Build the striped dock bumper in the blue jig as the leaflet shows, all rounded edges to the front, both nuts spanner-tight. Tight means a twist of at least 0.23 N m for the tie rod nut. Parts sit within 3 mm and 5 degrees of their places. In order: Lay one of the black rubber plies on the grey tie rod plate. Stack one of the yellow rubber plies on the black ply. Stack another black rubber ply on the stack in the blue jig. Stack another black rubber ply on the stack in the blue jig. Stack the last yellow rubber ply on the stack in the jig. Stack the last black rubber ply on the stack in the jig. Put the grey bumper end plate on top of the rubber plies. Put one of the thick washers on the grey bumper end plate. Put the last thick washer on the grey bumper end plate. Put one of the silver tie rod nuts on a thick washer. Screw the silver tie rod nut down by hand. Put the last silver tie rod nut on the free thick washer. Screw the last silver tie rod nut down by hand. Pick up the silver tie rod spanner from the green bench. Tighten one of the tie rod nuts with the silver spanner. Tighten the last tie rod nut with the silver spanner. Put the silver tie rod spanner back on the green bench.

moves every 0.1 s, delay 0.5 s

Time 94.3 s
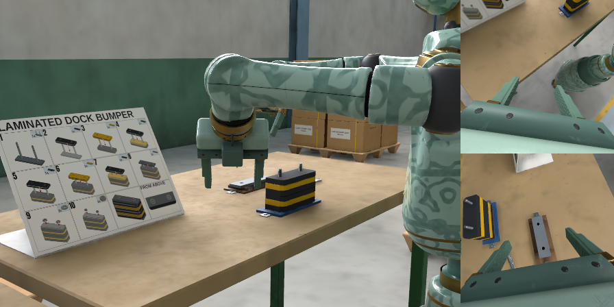C510 R516561678463582456424500565110e608513691 L500558488501582557600500499072e569517438

R496530495500500500486
R495539493
R494544492500499500487
R495544493
R495541494501500501495
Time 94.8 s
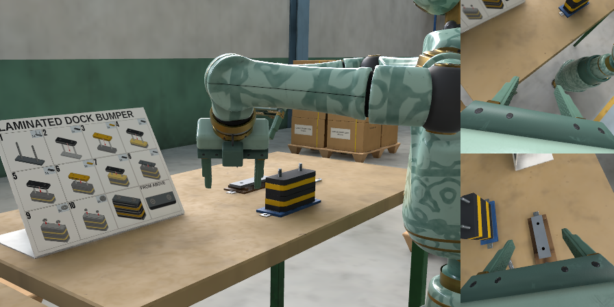C510 R516565678463582456424500565096e608514690 L500558488501582557600500499072e569517438

R497531495
R498523497500500500500
R499516499
R500511499
